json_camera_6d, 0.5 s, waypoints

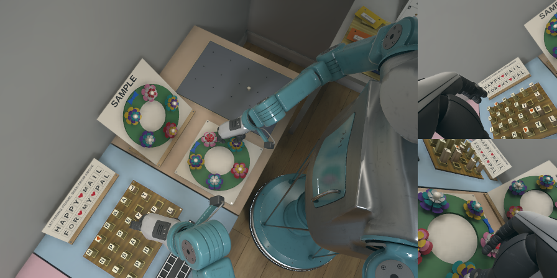R 69 6 1102, 3 35 94, -100 1 2, 15, tips 15 26 124, 15 68 126, 7 44 74. L -100 208 767, 2 34 94, 97 23 -11, 96, tips 15 12 123, 21 -106 124, 4 -106 125. Base. Camera 1092, -2 -34 -94
{"right": {"position": [0.069, 0.006, 1.102], "rotation": [0.005, 0.936, -0.352, -1.000, 0.015, 0.024], "gripper": 0.015, "thumb": [0.015, 0.026, 0.124], "index": [0.015, 0.068, 0.126], "middle": [0.007, 0.044, 0.074]}, "left": {"position": [-0.100, 0.208, 0.767], "rotation": [0.253, -0.910, 0.328, 0.967, 0.231, -0.106], "gripper": 0.096, "thumb": [0.015, 0.012, 0.123], "index": [0.021, -0.106, 0.124], "middle": [0.004, -0.106, 0.125]}, "base": [0.000, 0.000, 0.000]}

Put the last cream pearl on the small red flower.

{"right": {"position": [0.069, 0.005, 1.099], "rotation": [0.005, 0.937, -0.350, -1.000, 0.012, 0.017], "gripper": 0.015, "thumb": [0.015, 0.026, 0.125], "index": [0.015, 0.068, 0.126], "middle": [0.007, 0.044, 0.074]}, "left": {"position": [-0.100, 0.208, 0.766], "rotation": [0.253, -0.910, 0.328, 0.967, 0.231, -0.106], "gripper": 0.096, "thumb": [0.015, 0.012, 0.123], "index": [0.021, -0.106, 0.124], "middle": [0.004, -0.106, 0.125]}, "base": [0.000, 0.001, 0.000]}
